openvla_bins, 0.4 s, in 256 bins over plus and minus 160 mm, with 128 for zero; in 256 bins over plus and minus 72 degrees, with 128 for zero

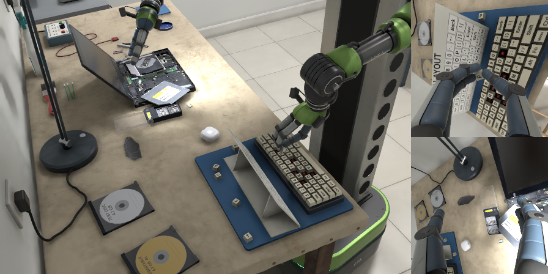R -219 -248 1253, -35 90 26, -16 -33 93, 126, tips 0 -75 146, 12 74 147, -12 74 147. L 204 16 1075, -50 67 55, 78 8 62, 6, tips 0 13 145, 12 -7 146, -12 -13 147. Base. Camera 824, -7 -76 -64

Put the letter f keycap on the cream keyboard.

128 128 128 128 128 128 255 128 128 128 128 128 128 128 128 128 150 143 119 129 157 127 5 128 128 128 128 128 128 128 128 128 128 128 128
